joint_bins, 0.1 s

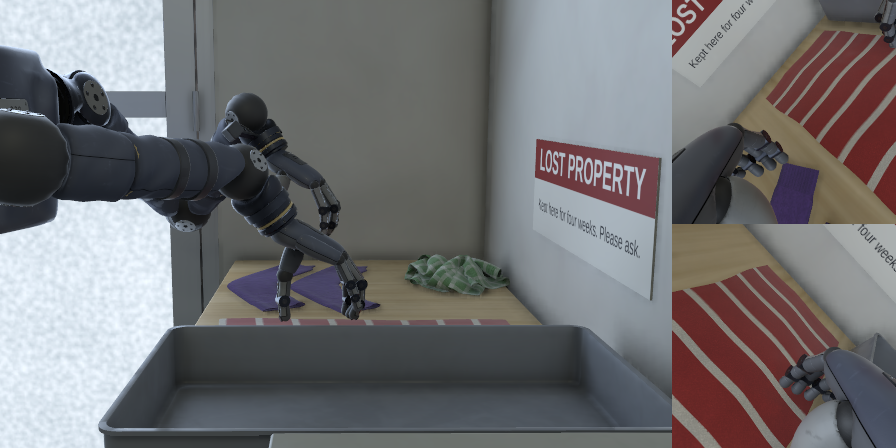R joints 82 16 -94 90 53 -59 53, 572 63 77, 0 0 -100, 85 52 0, 74, tips 15 2 124, 21 90 126, 4 92 125, -12 92 122, -27 93 107. L joints 18 48 -1 131 45 -100 30, 456 314 147, -1 1 -100, -100 -1 1, 74, tips 15 -2 124, 21 -90 126, 4 -92 125, -12 -92 122, -27 -93 107. Torso joints 655. Base. Camera 899 -902 355, -29 94 -15, 96 30 0

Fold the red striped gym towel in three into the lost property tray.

127 128 128 128 127 129 129 143 128 130 128 128 126 128 128 125 128 128 126 128 128 124 128 132 120 113 122 115 132 130 142 128 125 128 128 130 128 128 131 128 128 130 128 128 132 128 128 128 128 128
